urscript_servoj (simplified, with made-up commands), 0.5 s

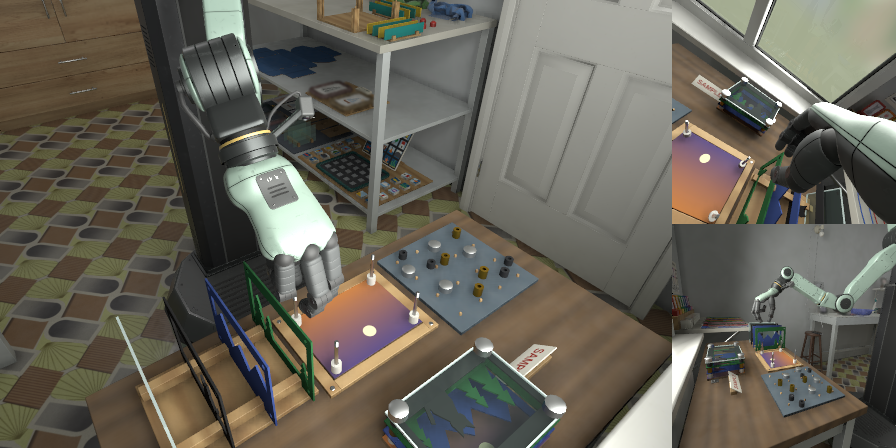R joints 23 31 88 14 -85 -19, 718 -200 907, 0 1 -100, 100 -1 0, 27, tips 19 33 149, 31 79 150, 8 79 150, -13 48 79. Torso joints 614. Base. Camera 1060 -389 1304, -65 45 -61, 57 82 1
servoj([0.4035, 0.5489, 1.5387, 0.2416, -1.4843, -0.3397])
rq_move(195)
set_thumb([0.019, 0.033, 0.149])
set_index([0.031, 0.079, 0.150])
set_middle([0.008, 0.079, 0.150])
set_ring([-0.013, 0.048, 0.079])
set_torso([0.614])
set_base([0.000, 0.000, 0.0000])

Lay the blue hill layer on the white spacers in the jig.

servoj([0.3308, 0.5042, 1.6222, -0.1453, -1.4962, 0.2023])
set_base([0.000, 0.000, -0.0006])
